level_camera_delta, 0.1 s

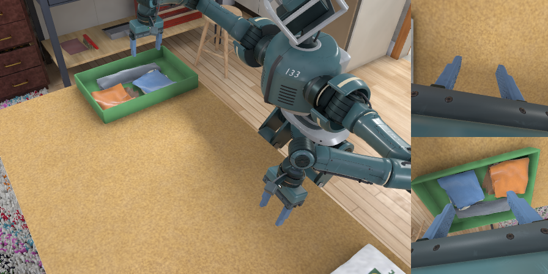R -214 741 1249, -13 99 8, -82 -6 -57, 90. L 184 859 614, -24 96 -13, -51 -1 86, 60. Base. Camera 999, 0 69 73, 100 -1 0

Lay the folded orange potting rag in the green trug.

R507500496499501499500 L500500500 B500500500
